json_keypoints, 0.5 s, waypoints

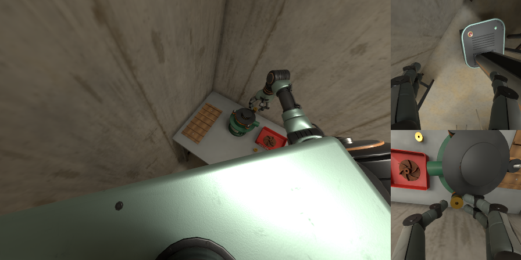R 484 -490 202, 0 -1 -100, 64 77 0, 29, tips 0 -24 146, 12 22 147, -12 22 147. L 70 275 53, 0 0 -100, -27 -96 0, 126, tips 0 75 146, 12 -74 147, -12 -74 147. Base. Camera 111 -15 867, 42 -10 -90, -23 -97 0
{"right": {"points": [484.3, -489.3, 321.9, 468.8, -508.9, 202.0, 500.0, -471.2, 201.8], "thumb": [0.0, -23.9, 145.7], "index": [11.5, 22.2, 146.5], "middle": [-11.5, 22.3, 146.8]}, "left": {"points": [69.9, 274.4, 173.5, 50.3, 204.2, 53.3, 89.5, 345.0, 53.6], "thumb": [0.0, 75.0, 145.5], "index": [11.5, -73.6, 146.7], "middle": [-11.5, -73.9, 146.8]}, "base": [0.0, 0.0, 0.000]}

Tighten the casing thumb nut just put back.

{"right": {"points": [485.7, -490.3, 322.7, 497.3, -512.0, 202.8, 475.0, -468.9, 202.6], "thumb": [0.0, -23.8, 145.7], "index": [11.5, 21.5, 146.4], "middle": [-11.5, 22.1, 146.9]}, "left": {"points": [69.8, 274.6, 173.4, 50.1, 204.5, 53.3, 89.4, 345.2, 53.5], "thumb": [0.0, 75.2, 145.4], "index": [11.5, -74.1, 146.5], "middle": [-11.5, -74.0, 146.7]}, "base": [-0.1, -0.1, 0.000]}
